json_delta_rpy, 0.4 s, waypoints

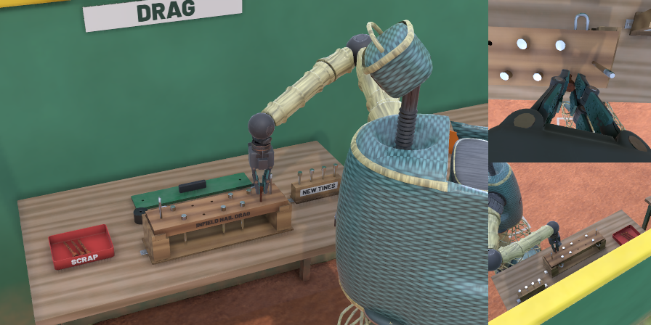R 507 -322 951, -1 0 -100, -92 -40 0, 13. Camera 27 1431 2116, 25 -82 -51, -96 -29 0

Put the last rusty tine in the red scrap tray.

{"arm": {"position": {"x": 15.6, "y": 8.7, "z": 164.4}, "rotation": {"roll": -1.2, "pitch": -1.2, "yaw": 1.1}, "grip": 0.00}}
